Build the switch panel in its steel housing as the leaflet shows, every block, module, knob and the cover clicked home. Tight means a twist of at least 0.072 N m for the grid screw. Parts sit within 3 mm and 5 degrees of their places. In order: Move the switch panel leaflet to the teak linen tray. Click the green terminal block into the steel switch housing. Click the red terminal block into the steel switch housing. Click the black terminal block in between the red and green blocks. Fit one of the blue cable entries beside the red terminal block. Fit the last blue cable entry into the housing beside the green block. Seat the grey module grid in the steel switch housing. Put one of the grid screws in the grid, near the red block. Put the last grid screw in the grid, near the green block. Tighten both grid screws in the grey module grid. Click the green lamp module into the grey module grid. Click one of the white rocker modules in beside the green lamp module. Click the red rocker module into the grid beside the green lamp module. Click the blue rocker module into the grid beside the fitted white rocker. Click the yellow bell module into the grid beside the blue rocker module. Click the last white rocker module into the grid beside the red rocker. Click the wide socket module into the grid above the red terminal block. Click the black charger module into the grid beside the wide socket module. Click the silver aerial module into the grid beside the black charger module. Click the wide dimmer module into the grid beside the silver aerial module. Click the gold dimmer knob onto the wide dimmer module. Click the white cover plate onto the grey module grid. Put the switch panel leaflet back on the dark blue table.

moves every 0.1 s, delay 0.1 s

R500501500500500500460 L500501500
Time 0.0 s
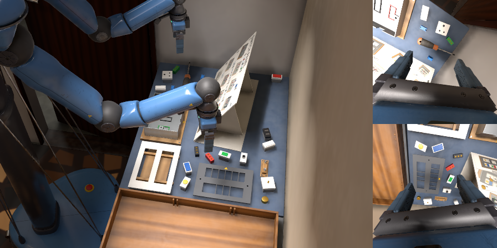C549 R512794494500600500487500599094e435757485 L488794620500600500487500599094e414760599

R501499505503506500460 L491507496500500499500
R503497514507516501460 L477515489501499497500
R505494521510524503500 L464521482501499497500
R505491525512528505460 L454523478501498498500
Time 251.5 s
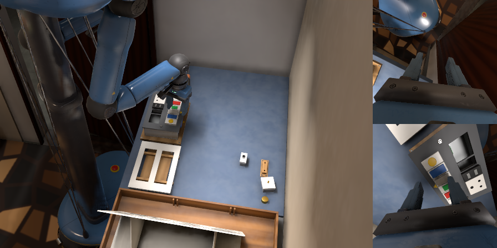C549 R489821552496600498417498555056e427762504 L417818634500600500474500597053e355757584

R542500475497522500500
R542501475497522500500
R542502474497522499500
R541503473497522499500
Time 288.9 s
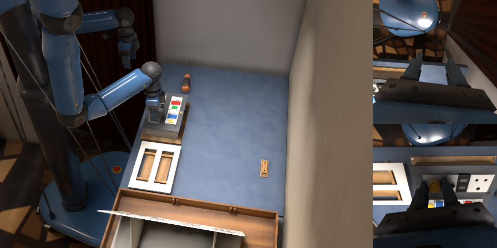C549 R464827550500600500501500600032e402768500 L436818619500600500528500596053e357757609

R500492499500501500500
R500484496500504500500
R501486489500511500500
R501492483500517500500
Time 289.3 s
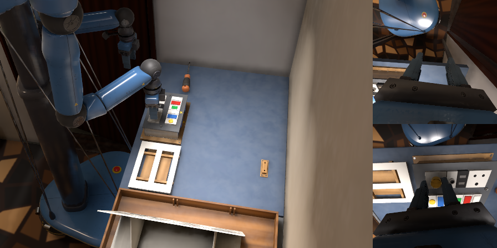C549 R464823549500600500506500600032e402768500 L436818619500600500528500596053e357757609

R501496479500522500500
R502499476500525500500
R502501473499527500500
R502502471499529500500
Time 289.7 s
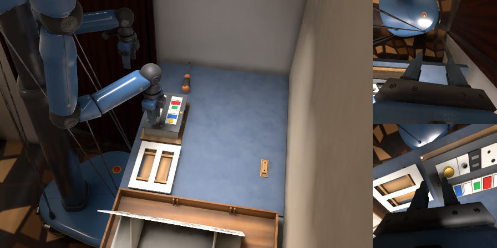C549 R465821539500600501540500592032e397767498 L436818619500600500528500596053e357757609

R502503471500530500500
R501503471500531500500
R501504471499531500500
R501506470499530500500
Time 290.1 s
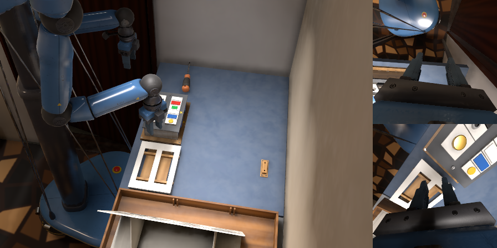C549 R466821526500600501577500564032e391766500 L436818619500600500528500596053e357757609

R502507470499530500500
R502507471499530499500
R502508471499530499500
R501510471500529500500
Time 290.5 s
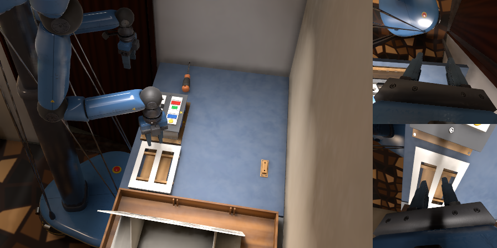C549 R466824513500600500598500522032e387765504 L436818619500600500528500596053e357757609

R501511474500526500500
R501513479499522500500
R501515487499514500500
R501515493499507500500
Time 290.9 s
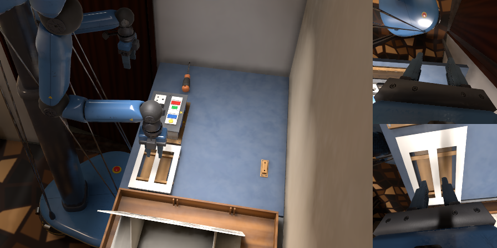C549 R466829503500600500599500485032e387765509 L436818619500600500528500596053e357757609

R501510497
hold
hold
hold
R500512505
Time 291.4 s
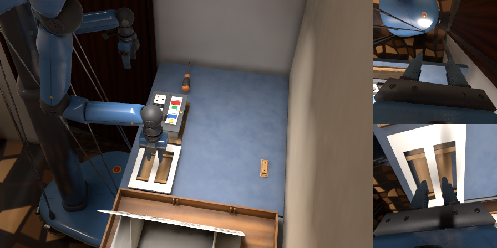C549 R467832501500600500598500481032e388766510 L436818619500600500528500596053e357757609

R501522509
R501521506
R501516502
R500511500
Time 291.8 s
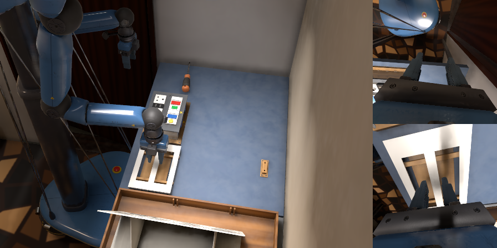C549 R467839504500600500598500482032e389766509 L436818619500600500528500596053e357757609

R499508500
R500506500
R500504500
hold
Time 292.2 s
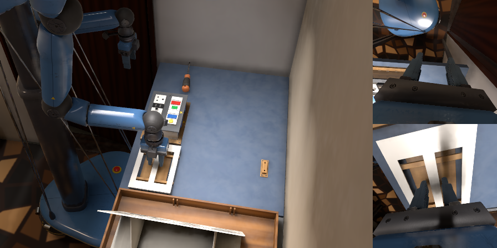C549 R467842504500600500598500482032e389766509 L436818619500600500528500596053e357757609

R500502500
R500502500500500500468
R500501500
hold
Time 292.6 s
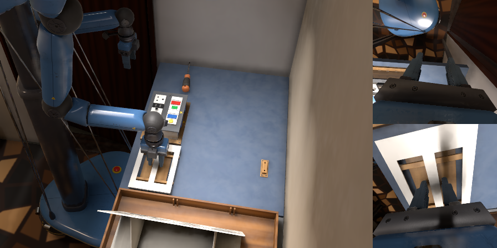C549 R467843504500600500598500482032e390766509 L436818619500600500528500596053e357757609

hold
hold
hold
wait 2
R500484501
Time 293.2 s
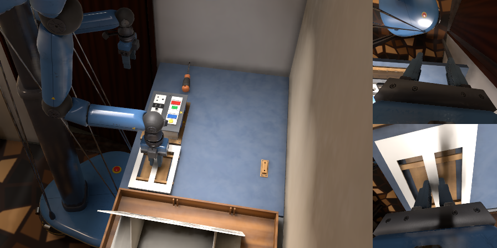C549 R467842504500600500598500482020e389766509 L436818619500600500528500596053e357757609

R500466503
R501457512
R502457522
R504464535
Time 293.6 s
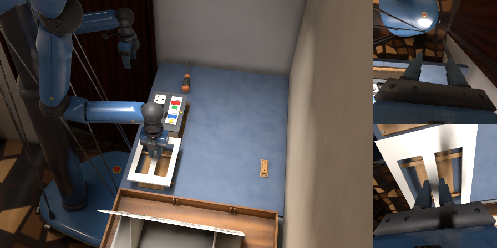C549 R467830506500600500598500482020e387766508 L436818619500600500528500596053e357757609

R506473546
R508482553
R508488556
R508493557
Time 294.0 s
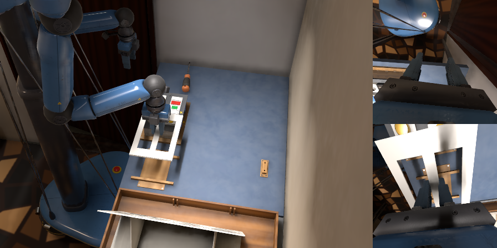C549 R470817525500600499598500482020e394767502 L436818619500600500528500596053e357757609

R508497557
R508501557
R507504554
R506507544
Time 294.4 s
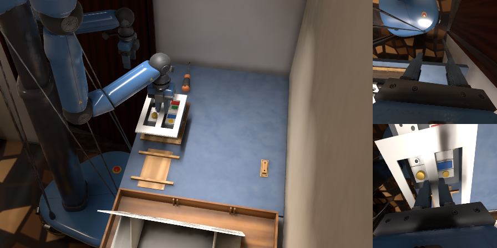C549 R474815549500600499598500482020e408769505 L436818619500600500528500596053e357757609

R505511533
R503515519
R501515506
R500510501
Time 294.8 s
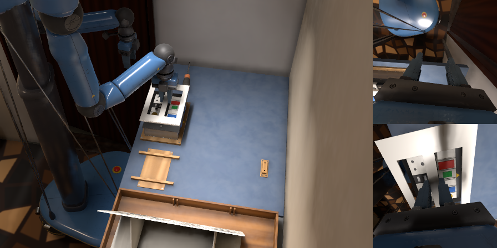C549 R476819564500600499598500482020e416769512 L436818619500600500528500596053e357757609

R499504500
hold
R500501500
hold
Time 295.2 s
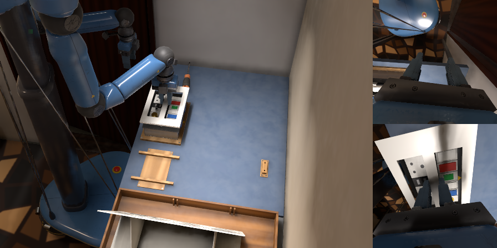C549 R476821564500600500598500482020e416769511 L436818619500600500528500596053e357757609

hold
hold
R500503500
R500505500
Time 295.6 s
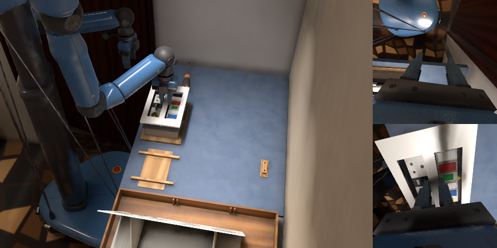C549 R476822564500600500598500482020e416769511 L436818619500600500528500596053e357757609

R500506500
R500506500
R500506500
R500506500
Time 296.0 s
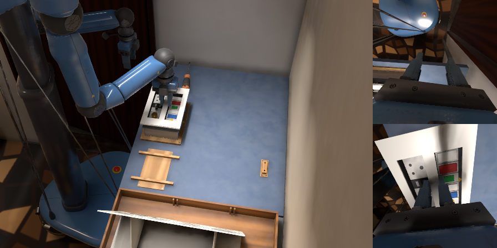C549 R476824564500600500598500482020e416769511 L436818619500600500528500596053e357757609

R499506499
R499506499
R500505500
R501504501
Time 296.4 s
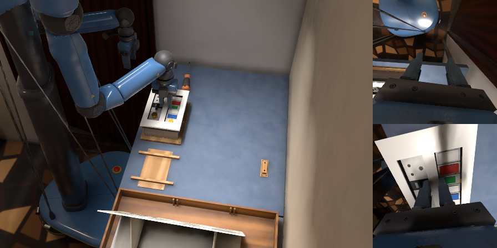C549 R476826564500600500598500482020e416769511 L436818619500600500528500596053e357757609

R500504501
R500504500
hold
hold
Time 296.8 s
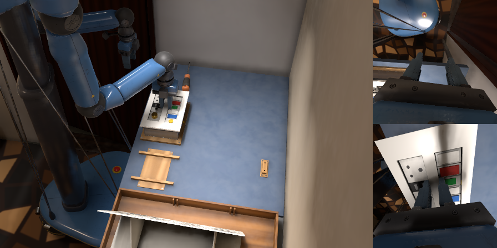C549 R476827564500600500598500482020e416769511 L436818619500600500528500596053e357757609

R500501500
hold
R500501500500500500510
R500501500500500500506
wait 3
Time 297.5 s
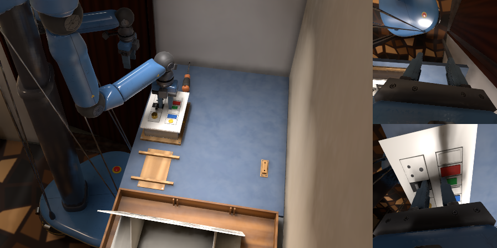C549 R475827564499600500598501482028e416769511 L436818619500600500528500596053e357757609

R501499500
R501497500500500500474
hold
hold
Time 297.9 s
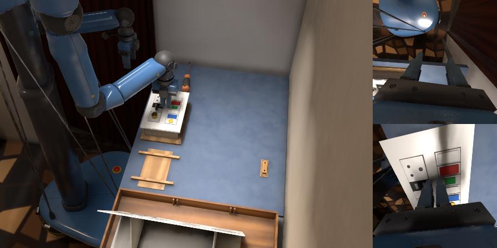C549 R476826564500600500598500482004e416769511 L436818619500600500528500596053e357757609

hold
hold
hold
R500501500
hold
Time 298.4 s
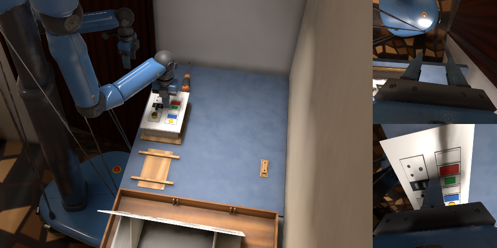C549 R476826564500600500598500482000e416769511 L436818619500600500528500596053e357757609

hold
R500502500
R500504500
R500506500
R500507500
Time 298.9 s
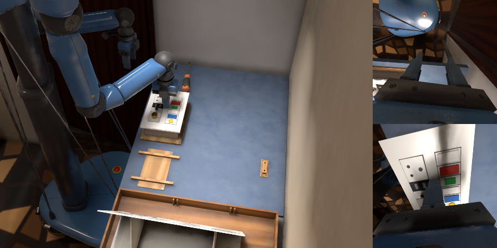C549 R476827564500600500598500482000e416769511 L436818619500600500528500596053e357757609

R500507500
R500507500
R500509500
R500512500500500500500
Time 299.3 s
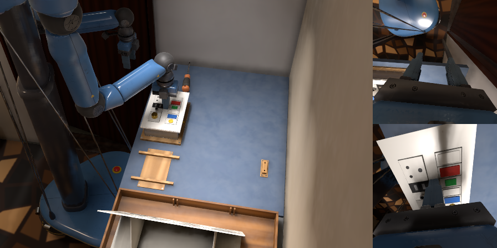C549 R476828564500600500598500482000e416769511 L436818619500600500528500596053e357756609

R500514500
R501501500
hold
hold
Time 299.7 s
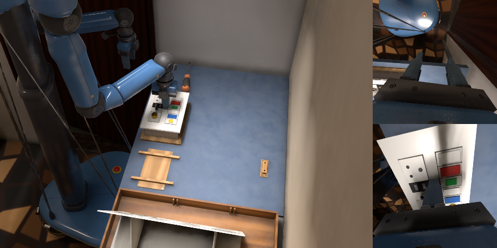C549 R476828564500600500598500482000e416769511 L436818619500600500528500596053e357757609

hold
hold
hold
R500493498
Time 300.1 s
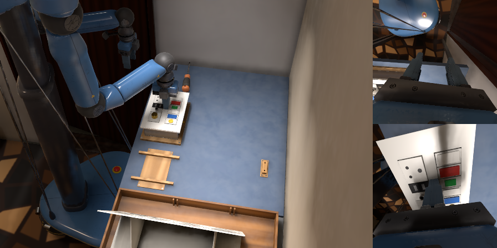C549 R476828564500600500598500482000e416769511 L436818619500600500528500596053e357757609

R500484494500502499536
R503479480501507498500
R505478466501511497500
R505478456502513497500
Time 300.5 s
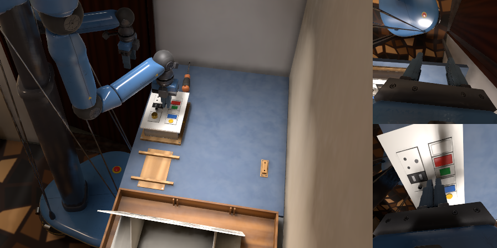C549 R477821558502600501597498475013e413769509 L436818619500600500528500596053e357757609

R506478452502514497500
R507478450502515497500
R508479450502515497500
R508479451502515497500
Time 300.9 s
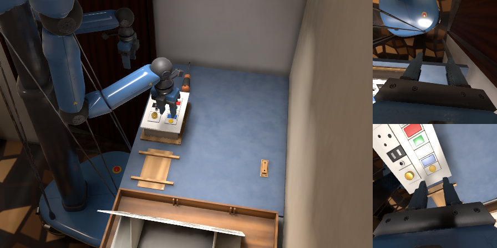C549 R479810537507600504589495454036e404769504 L436818619500600500528500596053e357757609

R508479451502515497500
R507481450502515496500
R506482449502516496500
R505482449502516496500
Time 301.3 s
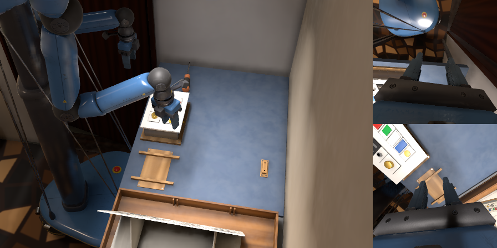C549 R482801515514599506576494435036e398768506 L436818619500600500528500596053e357757609

R505482449503516495500
R505483449504516494500
R504484450504516494500
R503484449504516493500
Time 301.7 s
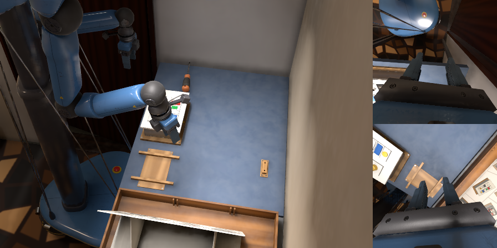C549 R484792493523597508557493418036e399768511 L436818619500600500528500596053e357757609

R502484449504515492500
R501485449505515492500
R500485450506515492500
R499484450507515492500
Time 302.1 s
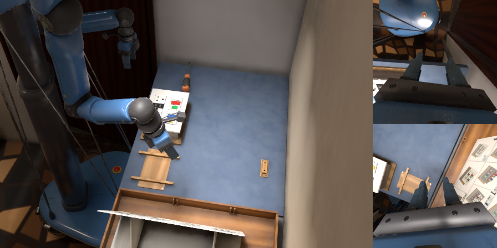C549 R484785471537593509536495407036e407769511 L436818619500600500528500596053e357757609

R499484450508515491500
R498484450508515490500
R496485451509514490500
R495485452510513490500
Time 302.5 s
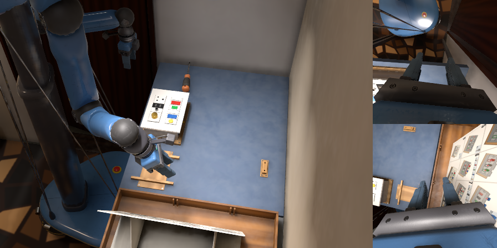C549 R483778452550586510516502401036e415769503 L436818619500600500528500596053e357757609

R494486453511513490500
R493488453512513491500
R493491452513513491500
R492495453515512490500
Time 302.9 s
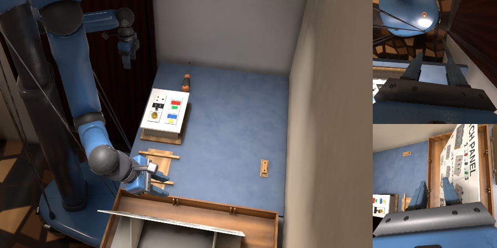C549 R480771428566574513496521402036e418767489 L436818619500600500528500596053e357757609

R492500455516511491500
R495506461515510493500
R498510469513508495500
R503512481509505497500
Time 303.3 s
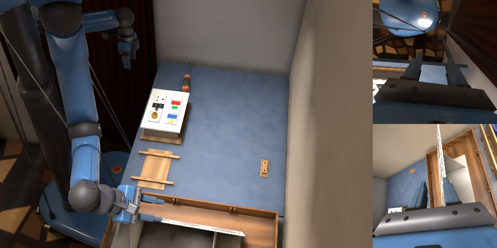C549 R477772409577561518486545412036e418763475 L436818619500600500528500596053e357757609

R508511493505503499500
R507507500
hold
hold
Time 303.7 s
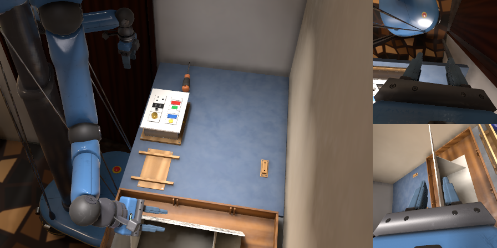C549 R479775406579558520484551416036e418761471 L436818619500600500528500596053e357757609

hold
hold
R505512505
R510521509500501500500
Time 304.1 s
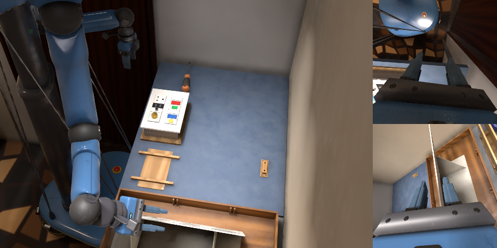C549 R479775406579558519483551415036e418761471 L436818619500600500528500596053e357757609

R514520509
R515514506
R512510504
R508507502
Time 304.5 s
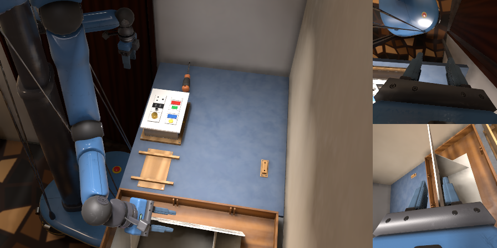C549 R485783410579558519483551416036e419763475 L436818619500600500528500596053e357757609

hold
hold
R500501499500500500464
hold
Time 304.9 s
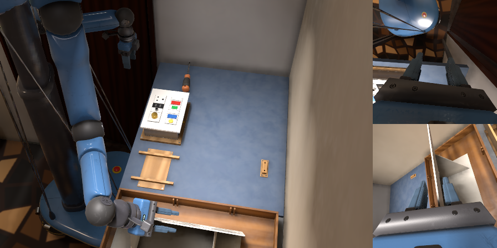C549 R487784410579558519483551416036e420763475 L436818619500600500528500596053e357757609

hold
hold
hold
hold
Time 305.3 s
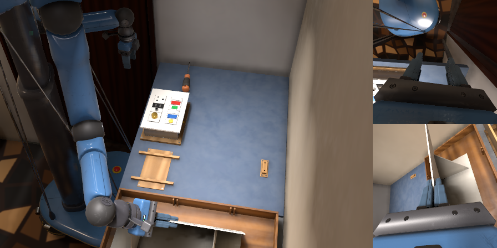C549 R487784410579558519483551416007e420763475 L436818619500600500528500596053e357757609

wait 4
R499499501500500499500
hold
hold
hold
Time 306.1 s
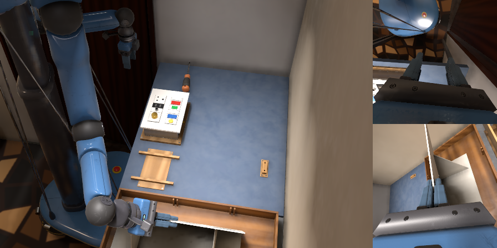C549 R487784410579558518483551416007e420763476 L436818619500600500528500596053e357757609

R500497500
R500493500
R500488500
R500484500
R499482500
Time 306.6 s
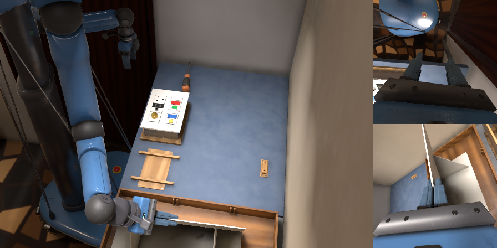C549 R487782410580558518483551416007e420763475 L436818619500600500528500596053e357757609

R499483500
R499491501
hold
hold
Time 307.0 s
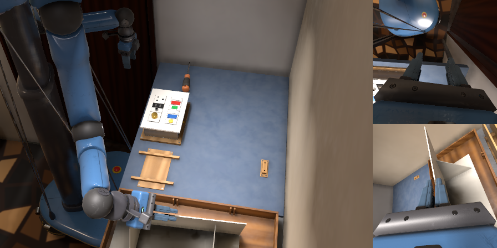C549 R486774410580558518483551416005e420762474 L436818619500600500528500596053e357757609

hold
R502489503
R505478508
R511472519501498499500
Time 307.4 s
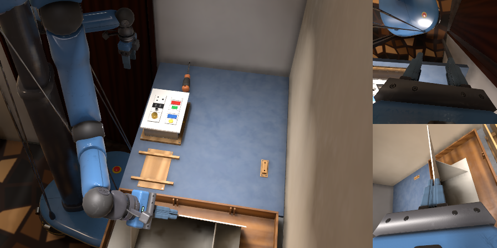C549 R487774410580558518483551416002e420762474 L436818619500600500528500596053e357757609

R517471531501495499500
R522477542501491499500
R526486549501488498500
R527494551502486498500
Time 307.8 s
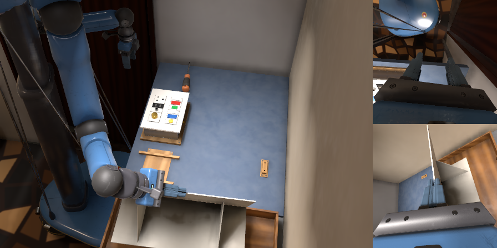C549 R494761423578558524489551415002e423763476 L436818619500600500528500596053e357757609

R526499552502485499500
R525503552502484499500
R524505552502484499500
R524506552502484499500
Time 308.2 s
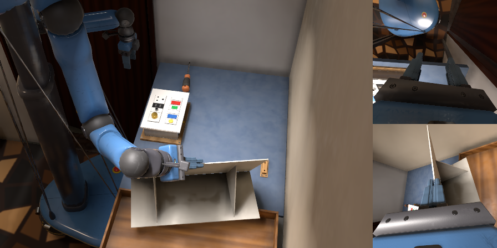C549 R506760446572556542509552415002e427764482 L436818619500600500528500596053e357757609

R524506553501484499500
R524506553501484499500
R524506553502484500500
R524506553502484500500
